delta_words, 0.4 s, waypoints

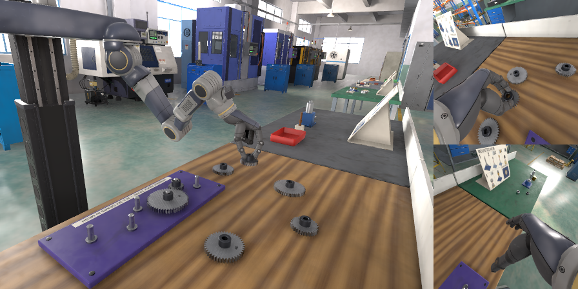R -350 78 293, 33 94 -3, -38 10 -92, 96, tips 15 -12 123, 21 106 124, 4 106 125, -13 107 122, -28 104 102. L 112 278 723, 10 95 -29, -95 1 -30, 18, tips 16 -30 124, 23 -63 125, 6 -62 125, -11 -42 56, -22 -42 51. Base. Camera 379, 2 33 94, 100 -5 0

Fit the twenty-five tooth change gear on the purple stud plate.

R right 0 tipaway 0 L left 126 up 1 near 80 tipaway 1 cw 18 close 15t502481494i499509497m500510496r500500500l500500500 B500500500
